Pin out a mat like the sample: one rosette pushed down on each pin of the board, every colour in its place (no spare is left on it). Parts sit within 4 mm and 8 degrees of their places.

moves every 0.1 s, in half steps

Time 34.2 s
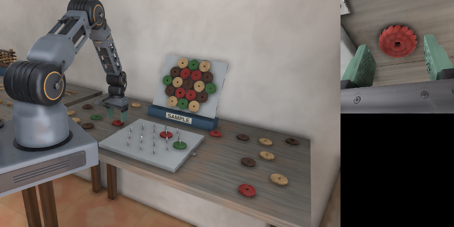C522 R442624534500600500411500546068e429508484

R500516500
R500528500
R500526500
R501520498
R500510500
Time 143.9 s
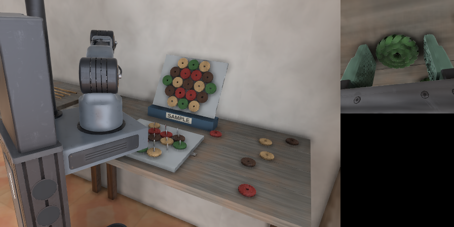C522 R416630596500600500411500545068e432535525

hold
R500500500
hold
R501500498500500500460
R501500498500500500460
R500500500500500500460
R500500500500500500460
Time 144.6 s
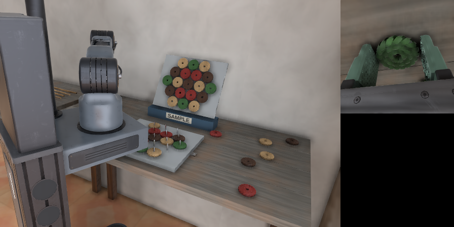C522 R416630595500600500411500545055e432535525

R500500500500500500460
R500500500500500500490
R500496500500500500490
R500478500500500500490
R504456498
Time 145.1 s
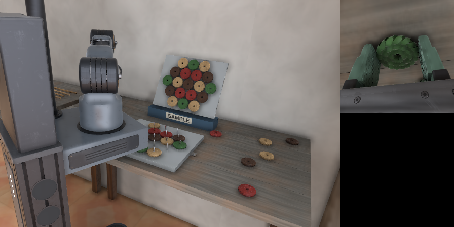C522 R416628596500600500411500545054e432534525

R520436482
R537428465
R554442447
R566464436
R572484431
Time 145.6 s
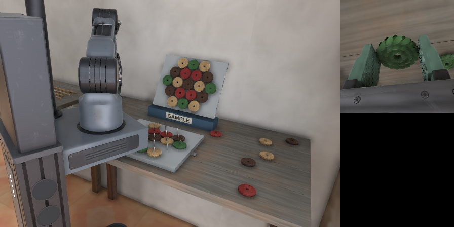C522 R428613585500600501411499545054e438513518

R575494428
R575500428
R575500428
R575500428
R575500428
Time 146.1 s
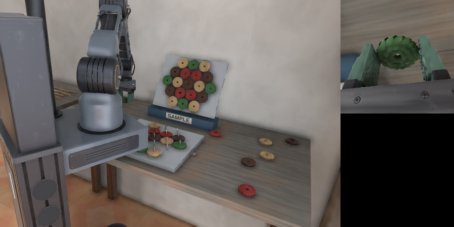C522 R449613565500600501411499545054e448499509

R575500428
R574500429
R574500429
R575500428
R575498428
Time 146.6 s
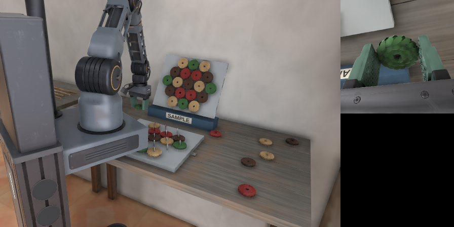C522 R469613545500600501411499545054e459492500

R575498428
R575500428
R575500428
R575502428
R572504431
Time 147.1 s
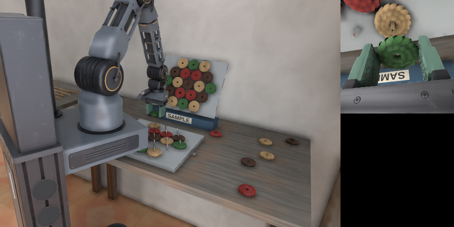C522 R490613525500600501411499546054e471488490

R560510445
R545512460
R524508480
R507502493
hold
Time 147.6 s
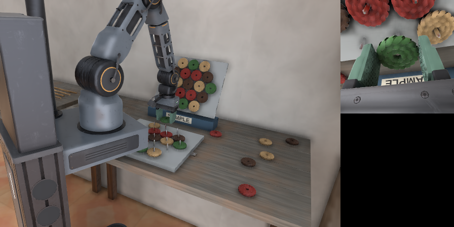C522 R500615515500600500411500545054e477489486

hold
R499514502
R499526502
R500524500
R500518500
